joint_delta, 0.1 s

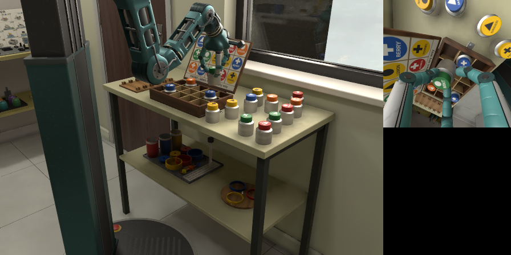R joints -44 5 124 3 -80 -167, 340 298 139, -2 24 -97, -80 -58 -13, 40, tips 0 -26 152, 25 15 152, -25 15 154. Torso joints 685. Base. Camera 233 -998 498, 1 91 -42, 100 -2 -1

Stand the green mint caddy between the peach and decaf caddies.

R410488512469502547485t500510496i500500500m513492496 B500500500
